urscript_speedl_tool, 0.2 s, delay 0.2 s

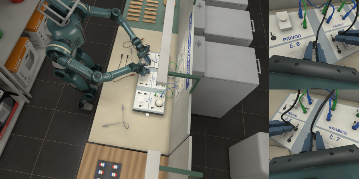R 162 1493 974, 64 70 32, 44 0 -90, 12. L 172 1493 1072, 56 69 -46, -64 0 -77, 11. Base. Camera 1572, 3 88 47, 100 -3 0

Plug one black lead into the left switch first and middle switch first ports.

speedl(in_tool([-0.014, 0.000, 0.016, 0.03, -0.02, 0.03]), a=5) # right
rq_move(255) # right
speedl(in_tool([-0.012, 0.000, 0.012, 0.00, 0.00, 0.00]), a=5) # left
rq_move(255) # left
set_base([0.000, 0.000, 0.00])
